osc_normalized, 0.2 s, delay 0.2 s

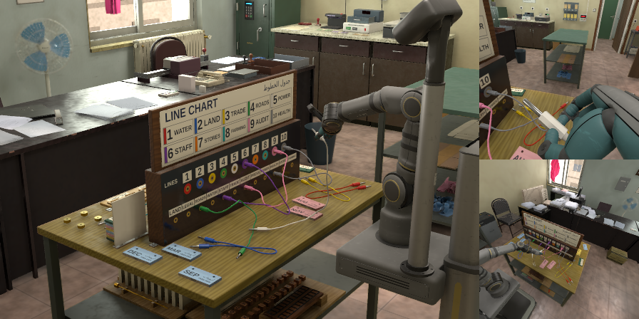R 440 -148 291, 66 -8 -75, -12 -99 0, 2, tips 19 29 89, 15 49 91, 5 37 53. Base. Camera -658 1678 942, 59 -74 -32, -79 -62 -1

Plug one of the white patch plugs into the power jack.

[0.116, -0.127, -0.237, 0.014, 0.085, 0.021, 1.00, 0.000, 0.000, 0.000, 0.000, 0.000, 0.000, 0.000, 0.000, 0.000, 0.000, 0.000, 0.000]
